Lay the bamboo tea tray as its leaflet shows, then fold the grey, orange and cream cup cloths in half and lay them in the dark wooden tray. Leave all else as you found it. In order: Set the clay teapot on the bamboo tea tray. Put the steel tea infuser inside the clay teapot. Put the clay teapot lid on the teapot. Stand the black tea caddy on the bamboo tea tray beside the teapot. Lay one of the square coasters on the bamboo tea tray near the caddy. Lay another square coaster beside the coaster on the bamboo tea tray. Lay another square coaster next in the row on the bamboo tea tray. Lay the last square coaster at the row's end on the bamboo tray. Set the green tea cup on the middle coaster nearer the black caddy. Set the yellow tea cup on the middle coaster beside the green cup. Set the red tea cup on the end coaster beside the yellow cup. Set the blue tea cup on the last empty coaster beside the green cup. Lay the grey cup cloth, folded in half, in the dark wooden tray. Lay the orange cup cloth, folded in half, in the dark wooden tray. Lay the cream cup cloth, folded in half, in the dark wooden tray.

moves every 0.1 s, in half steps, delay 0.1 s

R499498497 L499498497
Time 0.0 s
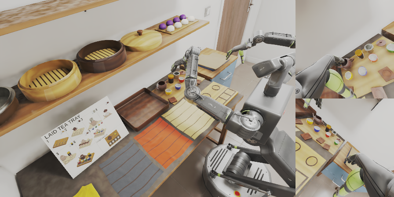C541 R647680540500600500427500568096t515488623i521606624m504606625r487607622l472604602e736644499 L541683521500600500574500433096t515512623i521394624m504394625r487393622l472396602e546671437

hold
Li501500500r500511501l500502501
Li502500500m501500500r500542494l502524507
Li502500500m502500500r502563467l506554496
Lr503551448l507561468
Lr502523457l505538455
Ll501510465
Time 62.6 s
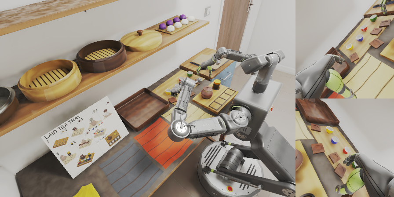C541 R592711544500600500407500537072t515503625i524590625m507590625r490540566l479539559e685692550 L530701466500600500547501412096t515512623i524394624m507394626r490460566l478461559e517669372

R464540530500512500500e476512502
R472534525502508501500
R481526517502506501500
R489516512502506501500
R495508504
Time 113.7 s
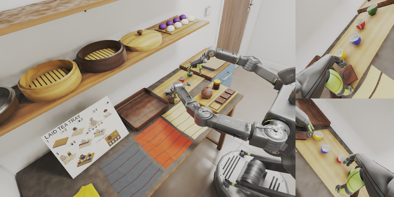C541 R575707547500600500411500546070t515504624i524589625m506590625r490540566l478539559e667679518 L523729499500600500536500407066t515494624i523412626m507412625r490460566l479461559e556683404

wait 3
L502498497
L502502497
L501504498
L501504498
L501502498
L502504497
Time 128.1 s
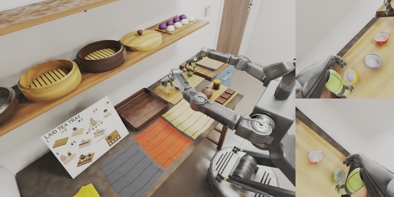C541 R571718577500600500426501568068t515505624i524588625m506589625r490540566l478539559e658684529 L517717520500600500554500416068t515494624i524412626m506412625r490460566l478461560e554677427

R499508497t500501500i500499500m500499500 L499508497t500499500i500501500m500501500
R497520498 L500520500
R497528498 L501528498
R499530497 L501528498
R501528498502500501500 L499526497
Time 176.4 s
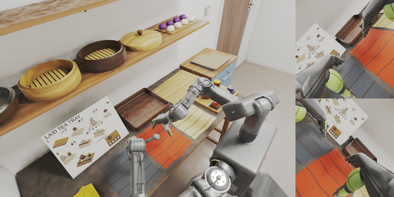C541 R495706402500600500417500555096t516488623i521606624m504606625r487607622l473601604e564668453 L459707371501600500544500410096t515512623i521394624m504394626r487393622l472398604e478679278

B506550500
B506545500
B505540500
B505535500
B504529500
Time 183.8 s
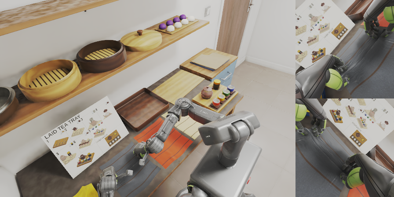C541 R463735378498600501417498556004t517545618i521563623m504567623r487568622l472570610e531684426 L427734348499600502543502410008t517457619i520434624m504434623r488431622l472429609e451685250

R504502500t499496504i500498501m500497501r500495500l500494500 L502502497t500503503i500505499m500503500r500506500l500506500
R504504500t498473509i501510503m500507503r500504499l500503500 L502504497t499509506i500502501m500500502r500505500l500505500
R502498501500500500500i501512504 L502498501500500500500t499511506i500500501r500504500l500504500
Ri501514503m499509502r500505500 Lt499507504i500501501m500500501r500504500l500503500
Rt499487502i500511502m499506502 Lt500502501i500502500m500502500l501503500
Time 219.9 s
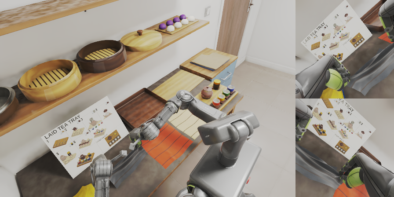C541 R461703381496600501429496570000t515536623i524546624m504547625r487546622l472549609e531666423 L424703349499600504562504421000t515468624i523456624m505455625r487453622l472451609e448680255

R502466501e508460493 L503464499
R502468501e507468492 L502468501
R504472500 L502474501
R503476499 L502478501
R503480499 L503480499
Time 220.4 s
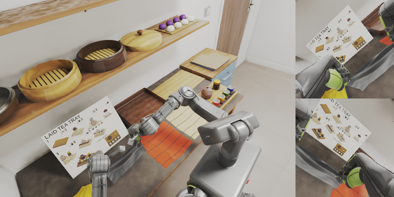C541 R461695381496600501428496570000t515536623i524546624m504547625r487546622l472549609e533658421 L424695349499600504562504421000t515468624i523456624m505455625r487453622l472451609e446678258

R503486499 L504484500
R503492502 L503490502
R503496502
hold
hold
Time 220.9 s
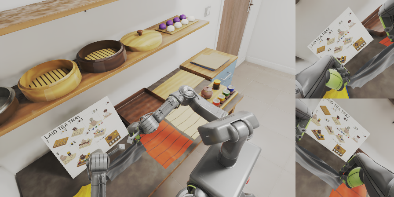C541 R461693381496600501428496570000t515536623i524546624m504547625r487546622l472549609e533656421 L424693349499600504561504421000t515468624i523456624m505455625r487453622l472451609e446677259

hold
hold
hold
hold
hold
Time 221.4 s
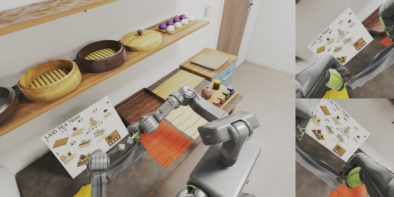C541 R461693381496600501428496570000t515536623i524546624m504547625r487546622l472549609e533656421 L424693349499600504561504421000t515468624i523456624m505455625r487453622l472451609e446677259

hold
hold
hold
hold
hold
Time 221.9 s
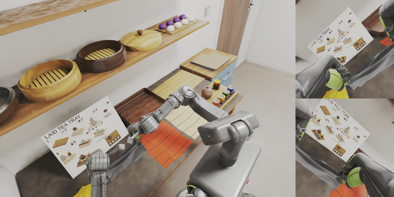C541 R461693381496600501428496570000t515536623i524546624m504547625r487546622l472549609e533656421 L424693349499600504561504421000t515468624i523456624m505455625r487453622l472451609e446677259

L503496499
hold
R505496503501500503500t502516494i496491496 L503496502t502481494i497507496
R508496507t502515495i496492497m501495498 L508496507t501483495i497507497
R511496513502500501500t502514496 L513496514502500501500t501484495m500503498
R515496518502500501500t502513496 L515494518503500502500t501485495
R519494523502500504500i498492497 L518494522502500504500i499508496
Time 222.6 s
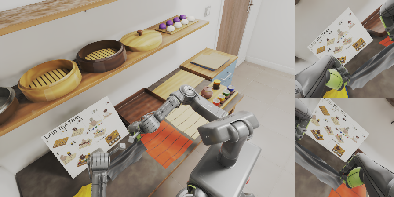C541 R462692382495600502429495570000t514536623i522546624m504547626r487546622l472549609e534656422 L425693351499600505562504421000t515467624i521454624m505455625r487453622l472451609e446677260

R522494526502500504500m500495497 L522494526502500504500t502486496i499507497
R524494530503500502500 L524492530502500504500
R527492534505500503500t503512496 L527492534504500505500e493488521
R528490539504500505500 L531492538506500506500
R533492544504500505500 L534490542507500504500
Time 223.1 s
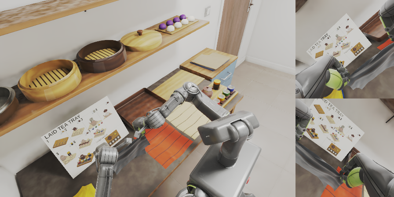C541 R467691390492600505429491570000t514536623i522547625m503547625r487546622l472549609e540656429 L430691358496600508561508422000t515467624i521453624m505454625r487453622l472451609e444676265

R538492547504500505500i498492497e545496535 L536490546507500504500
R539490549506500506500 L539490549506500506500t501487496
R539490549506500506500 L539488549506500506500
R537492548507500504500 L538490547506500506500
R534492545505500503500 L535490543506500506500
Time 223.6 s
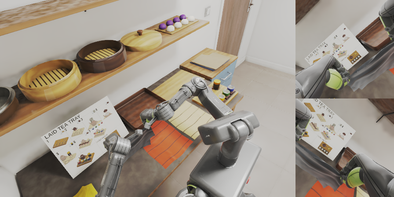C541 R477689403487599510429483569000t513536623i520547624m503547625r487546622l472549609e553656438 L440689371492599513561516422000t515467624i521453624m505454625r487453622l472451609e440673276

R530492540504500505500 L530490540504500505500
R526492535504500505500 L526492535505500503500
R524492530505500503500 L524494530505500503500
R522494526503500502500 L522494526
R519494523503500502500 L519494523502502504500e501488523
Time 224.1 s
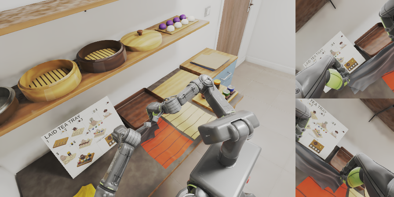C541 R484687414483598515430478568000t513536623i520547624m503547625r487546622l472549609e564658445 L447687382488598518560522423000t515467624i521453624m505454625r487453622l472451609e439671287

R515494518e525500509 L515494518
R511494513501500503500e519500506 L512494511502500501500
R508496509e514498503 L509496508
hold
hold
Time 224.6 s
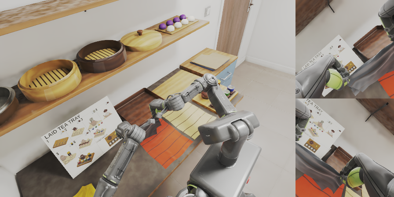C541 R488687419481597516430476568000t513536623i520547624m503547625r487546622l472549609e570659447 L451686387486597520559524423000t515467624i521453624m505454625r487453622l472451609e439669293

hold
hold
L501498498
L499498497
hold
hold
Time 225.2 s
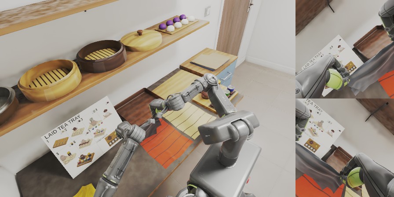C541 R488687419481597516430476568000t513536623i520547624m503547625r487546622l472549609e570658447 L451687387486597519559524423000t515467624i521453624m505454625r487453622l472451609e439669292

hold
B500499500
B502490500
B505475500
L508498507499500502500 B508460500
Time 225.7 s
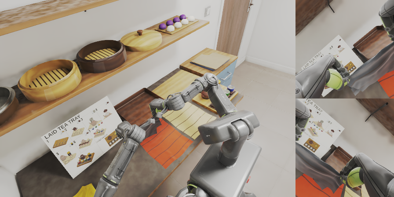C541 R488686420482597517430475567000t513536623i520547624m503547625r487546622l472549609e571658448 L451687388487597520560524423000t515467624i521453624m505454625r487453622l472451609e440669294

B510451500
B510449500
L499498497 B509455500
B506466500
B503481500
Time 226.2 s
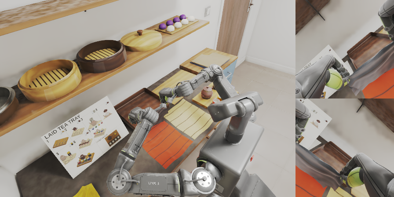C541 R503687445481597515431476568000t513536623i520547624m503547625r487546622l472549609e584659470 L467687412486597519559524423000t515467624i521453624m505454625r487453622l472451609e453669315

hold
hold
hold
hold
hold
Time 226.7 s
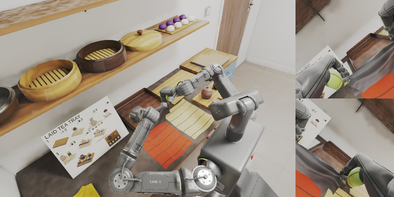C541 R503686445482597516430476567000t513536623i520547624m503547625r487546622l472549609e586658473 L467687412486597520560524423000t515467624i521453624m505454625r487453622l472451609e455669319

hold
hold
hold
hold
hold
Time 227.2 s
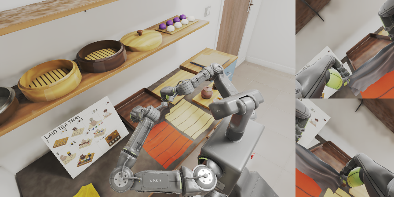C541 R504687446482597516430476568000t513536623i520547624m503547625r487546622l472549609e587658474 L467687413486597519559524423000t515467624i521453624m505454625r487453622l472451609e455669319

hold
hold
hold
hold
hold
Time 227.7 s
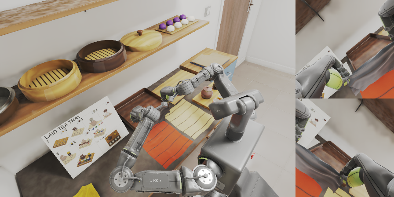C541 R504687446482597516430476568000t513536623i520547624m503547625r487546622l472549609e587658474 L467687413486597519559524423000t515467624i521453624m505454625r487453622l472451609e455669319

hold
hold
hold
hold
hold
R500498504 L501498503
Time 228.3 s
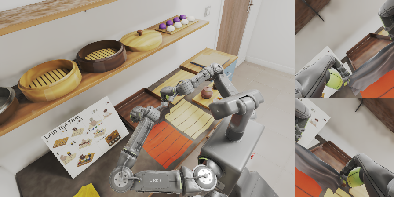C541 R504687446482597516430476568000t513536623i520547624m503547625r487546622l472549609e587658473 L467687413486597519559524423000t515467624i521453624m505454625r487453622l472451609e455669319

R500498509502500501500 L500498509502500501500
R499498513 L498498515
R497498517501500503500 L497498517502500504500
R495498520502500504500 L497498521
R493498524505500503500 L495498525503500502500
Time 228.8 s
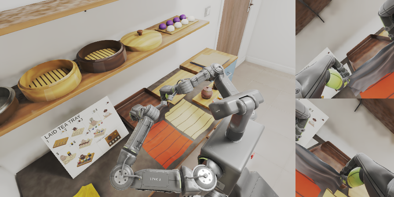C541 R503686450480597517431474567000t513536623i520547624m503547625r487546622l472549609e588659474 L466687417485597521559526424000t515467624i521453624m505454625r487453622l472451609e455669321

R493498528505500503500 L493498528505500503500
R493498533504500505500 L494498531504500505500
R491498536504500505500 L491496536504500505500
R489498540504500505500 L491498541506500506500
R487498543506498506500 L487498543506500506500
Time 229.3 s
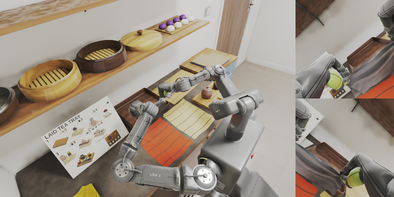C541 R500686459477595521432469566000t513536623i520547624m503547625r487546622l472549609e591662476 L464686426482595524558530425000t515467624i521453624m505454625r487453622l472451609e456670328

R485498547508500507500 L487498548508500507500
R483498550508500507500e513508505 L483498550508498507500
R479500553508500507500e511508504 L479500553508498507500
R476500555507500508500e507512504 L476500555509500508500e506504533
R470502557507500508500 L473502556509500508500e508502534
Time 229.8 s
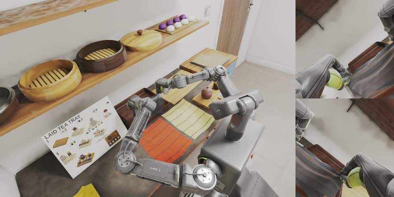C541 R495687473472592527433461563000t513536623i520547624m503547625r487546622l472549609e594665477 L459687441476592530557538427000t515467624i521453624m505454625r487453622l472451609e457672337

R467500557509500508500 L468500556509500508500
R466502556509500508500 L466502556508500507500
R463502553507500508500 L462502554508500507500
R460502551507500508500 L461504552509500508500
R460504551509500508500 L460504551509500508500
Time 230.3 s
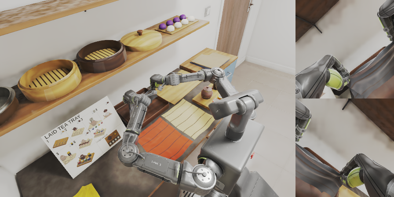C541 R485688490466588533436453561000t513536623i520547624m503547625r487546622l472549609e592669478 L449688457470588536554547430000t515467624i521453624m505454625r487453622l472451609e460674347

R460504551509500508500e477510496 L460506551509500508500
R460506546507500508500e473506494 L462508547509500508500
R464506544507500508500 L464508544508500507500
R467510539506500506500 L465510538506500506500
R468510537506500506500 L468508537506500506500
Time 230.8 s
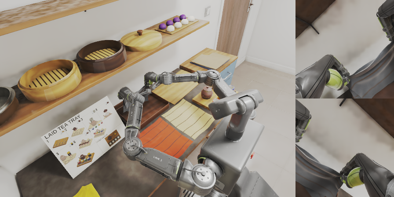C541 R474690504461583539439445557000t513536623i520547624m503547625r487546622l472549609e586672477 L438690471465583542551555434000t515467624i521453624m505454625r487453622l472451609e463678357

R468508532 L470508533e520502534
R472510530504500505500 L474510529505500503500
R476508526 L476508526505500503500
R478508522502500504500 L478510522503500502500
R482506520502500504500 L479508520502500504500
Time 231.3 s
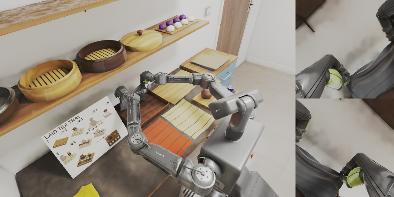C541 R466693513458581542441441555000t513536623i520547624m503547625r487546622l472549609e578676475 L430693480462581546549559436000t515467624i521453624m505454625r487453622l472451609e468679365

R484506516503500502500 L483508518502500504500
R487504515503500502500 L488504514
R487504511 L490502510503500502500
R491502508502502501500 L492502507
R494502506 L494502503
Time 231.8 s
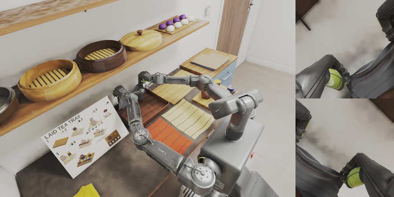C541 R461696518457579543442439554000t513536623i520547624m503547625r487546622l472549609e573678473 L425695485461579547547561437000t515467624i521453624m505454625r487453622l472451609e473681372

R497500501502500501500 L497500501
hold
hold
hold
hold
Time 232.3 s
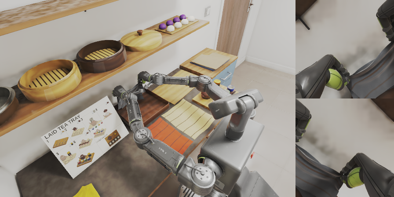C541 R461696518457579544442439553000t513536623i520547624m503547625r487546622l472549609e572679472 L424696486461579547547561437000t515467624i521453624m505454625r487453622l472451609e474681373

R500496496
hold
L500496496
hold
hold
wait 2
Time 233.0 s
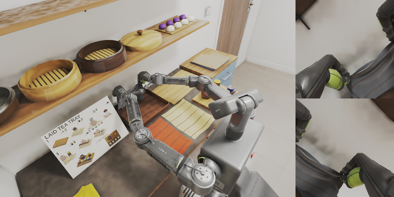C541 R461696518457579544442439553000t513536623i520547624m503547625r487546622l472549609e572679472 L424696486461579547547561437000t515467624i521453624m505454625r487453622l472451609e474681373

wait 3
R499492497 L502494497
R498488499 L501490498
R498486499 L500486500
R497484501 L497484501
R497482501 L499482502
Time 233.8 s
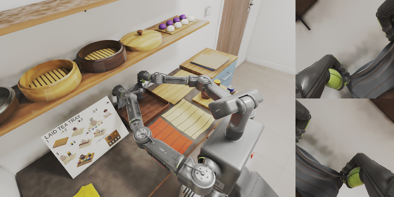C541 R460694519457579544442439553000t513536623i520547624m503547625r487546622l472549609e572678472 L424694486461579547548561437000t515467624i521453624m505454625r487453622l472451609e475680374

R499484502 L500484500
R498486499 L498486499
R498488499 L498490499
L501492498
hold
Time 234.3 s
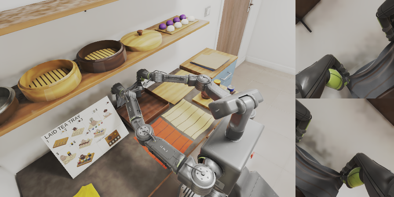C541 R459691519457579544442439554000t513536623i520547624m503547625r487546622l472549609e570676471 L423691487461579547547561437000t515467624i521453624m505454625r487453622l472451609e477678376

hold
hold
hold
R501496498
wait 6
R504500493 L504500493
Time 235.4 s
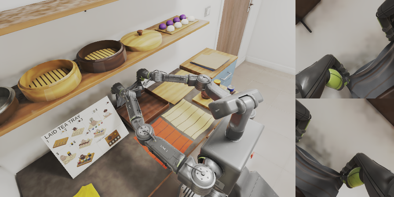C541 R459691520457579544442439554000t513536623i520547624m503547625r487546622l472549609e570676471 L423691487461579547547561437000t515467624i521453624m505454625r487453622l472451609e477678376

R508502491e505498503 L509504489
R511506488498500499500e509500505 L511506485
R511508485e509504505 L512508484498500499500
R514512483e509506508 L514512483
R517514482498500499500e518506508 L515514481499500497500
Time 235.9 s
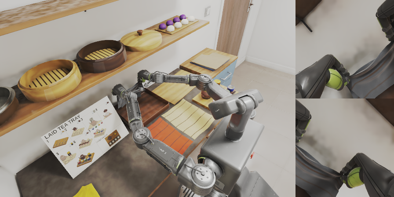C541 R461693517457579543442439554000t513536623i520547624m503547625r487546622l472549609e572676472 L425693484461579547548561437000t515467624i521453624m505454625r487453622l472451609e474680372

R518518480497500498500 L518516480498500496500e484502479
R518520480498500496500 L519520479
R516522479498500496500 L517520478497500498500
R516524479496500495500 L516524479496500495500
R515524481496500495500 L518524480496500495500
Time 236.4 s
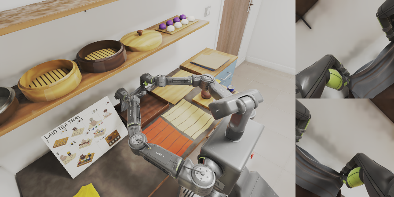C541 R466699512459581542440442555000t513536623i520547624m503547625r487546622l472549609e577678474 L430699479463581545549558435000t515467624i521453624m505454625r487453622l472451609e469682366

R515524481495500497500 L518524480
R517524482497500498500 L515524481497500498500
R517522482498500496500 L515524481496500495500
R515524481496500495500 L517524482496500495500
R515524481 L515524481496500495500
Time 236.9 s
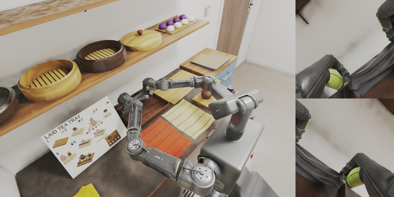C541 R470706508462584539439446558000t513536623i520547624m503547625r487546622l472549609e581681476 L434706475466584542551554433000t515467624i521453624m505454625r487453622l472451609e466685361

R517524482498500496500 L515524481
R516524479496500495500 L517524482497500498500
R516524479496500495500e510504503 L516524479495500497500
R517524482495500497500e510502503 L516522479496500495500
R517522482497500498500 L517522482498500496500
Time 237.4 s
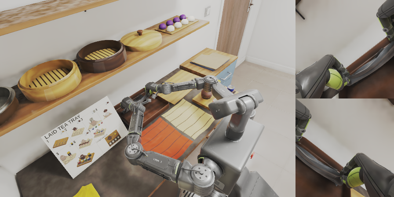C541 R474714503465587535437450559000t513536623i520547624m503547625r487546622l472549609e584684477 L438714470468587538553550431000t515467624i521453624m505454625r487453622l472451609e464689357

R518524480498500496500 L517524482498500496500
R517522482498500496500 L516524479495500497500
R515522481498500496500 L516520479e494504485
R517522478498498496500 L518520480498500496500e494504485
R519522479497500498500 L517522478498500496500e494508485
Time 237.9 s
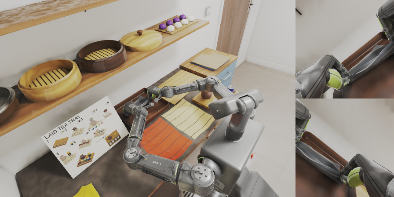C541 R479721498467589533436453561000t513536623i520547624m503547625r487546622l472549609e588686478 L443721465470588536554547430000t515467624i521453624m505454625r487453622l472451609e462691353

R518520480497500498500 L519522479
R518520480498500496500 L518520480497500498500
R518520480498500496500 L516518479
R515516481 L517516482499500497500
R513512485498500499500 L513514485499500497500
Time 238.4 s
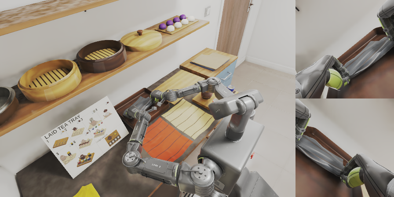C541 R484727493469590530434457562000t513536623i520547624m503547625r487546622l472549609e591688479 L447727460472590534555544429000t515467624i521453624m505454625r487453622l472451609e461694350

R511510488 L510510487498500499500
R509508489498500499500 L509506489
R507506492 L507504492498500499500
R503502495 L505502496
hold
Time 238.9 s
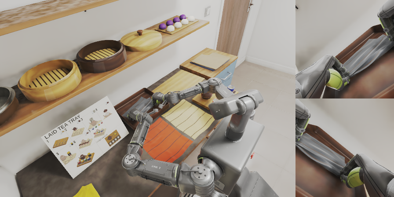C541 R486730490470591529434458562000t513536623i520547624m503547625r487546622l472549609e593690479 L450730457473591533556542428000t515467624i521453624m505454625r487453622l472451609e460696347

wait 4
L500498500
hold
hold
hold
R502496497498500499500t503509497i500495498m501499499r500503500l499503501
R502496497498500496500t502498500i501512503m500512501r499512501l498512502
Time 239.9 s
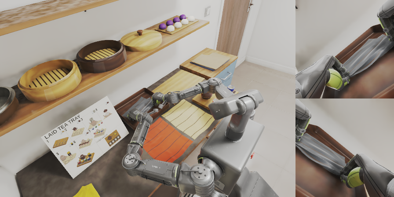C541 R486730490470591529434458562000t513536623i520547624m503547625r487546622l472549609e592690479 L450730457474591532556542428000t515467624i521453624m505454625r487453622l472451609e460696348

R502494497496500495500t502485501i501525502m500523501r498529502l499525502
R502494497494500494500t502481501i500530501m500527501r499529501l502527499
R504494498492500493500t500483501m501516499r501518499l502517499e496486500
R504492498492500493500m501510499r502507498l502508498
R502492497492500493500t500497500
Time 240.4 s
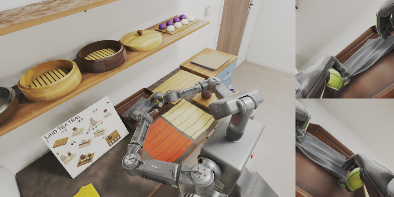C541 R487729489474593525432464564040t515519624i521574626m504573626r486577623l472577610e592688479 L450730457474591532556542428000t515467624i521453624m505454625r487453622l472451609e460696348

R503494495493500492500l500502500 L501498498
R502492497492500493500l500501500
R502490497492500493500
R501488498
R501488498
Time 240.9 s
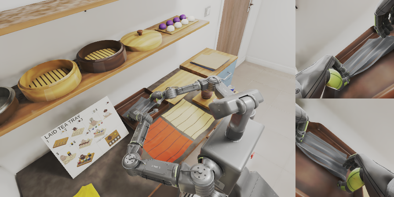C541 R487728488480596518430474567046t515516624i521577626m504577625r488578622l472580609e591685479 L450730457474591532556542428000t515467624i521453624m505454625r487453622l472451609e460696348

R500486500
R497482501
R493480505
R488482509
R483484513
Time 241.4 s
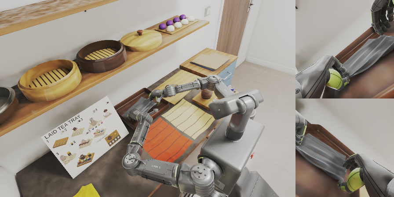C541 R486724489481597517430474567046t515516624i521577626m504577625r488578622l472580609e590683478 L450730457474591533556542428000t515467624i521453624m505454625r487453622l472451609e460696348

R478486518
R474492522e476492493 Le500502500
R470496524
R472500525
R474502522
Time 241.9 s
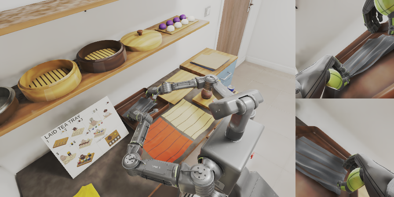C541 R480722495481597517430475567046t515516624i521577626m504577625r488578622l472580609e584682477 L450730457474591532556542428000t515467624i521453624m505454625r487453622l472451609e460696348

R478508518
R483510513
R490512510
R493512505
R496512502
